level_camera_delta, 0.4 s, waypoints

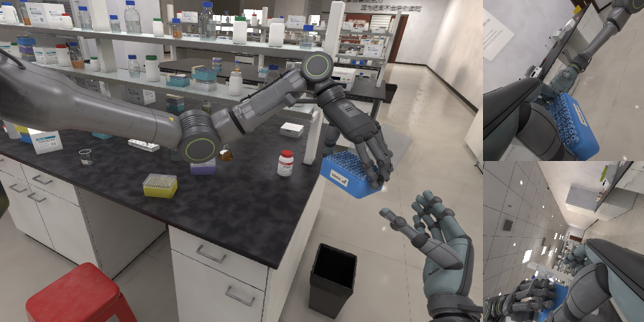R 343 305 409, -43 -38 82, 88 0 47, 108, tips 18 -8 148, 25 118 149, 5 119 149, -15 119 145, -33 118 125. L 266 297 529, 21 98 -4, -46 14 88, 114, tips 18 11 147, 25 -129 147, 5 -124 149, -15 -124 145, -33 -117 125. Camera 669, 2 47 88, 100 -4 0

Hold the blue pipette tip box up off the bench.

R500500500t500500500i500500500m501500500r500500500l500501500 L506494492500503500491t500464504i499525506m501509501r500509502l499497499
